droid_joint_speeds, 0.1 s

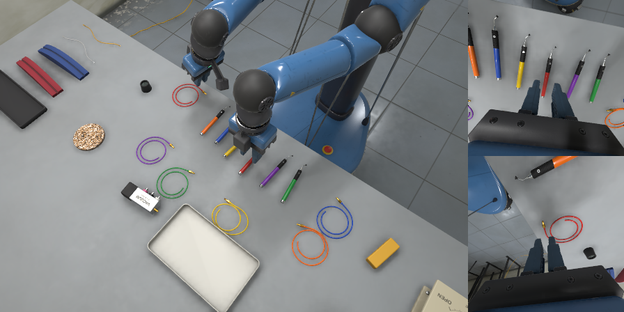R joints -23 20 80 -19 -108 108, 521 -102 853, 0 -34 -94, 100 1 0, 13. L joints -6 22 79 0 -101 16, 569 162 850, 0 0 -100, -17 99 0, 25. Torso joints 704. Camera 826 429 1518, -29 -38 -88, -76 65 -3

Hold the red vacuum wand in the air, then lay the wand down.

[0.00, -0.02, -0.03, 0.01, 0.05, 0.02, 0.86, 0.00, -0.01, -0.05, 0.00, 0.06, 0.00, 0.73, 0.005]
